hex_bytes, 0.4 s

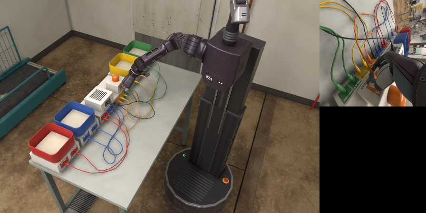R -172 1161 1341, -36 84 40, -40 25 -88, 1, tips 15 30 91, 16 48 92, 5 38 52, -9 37 47, -18 35 42. Base. Camera 1262, 3 70 71, 100 -4 0

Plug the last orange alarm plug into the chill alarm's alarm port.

800800800800800800FFF81587479B81779A799800800800800800800800800800800800800
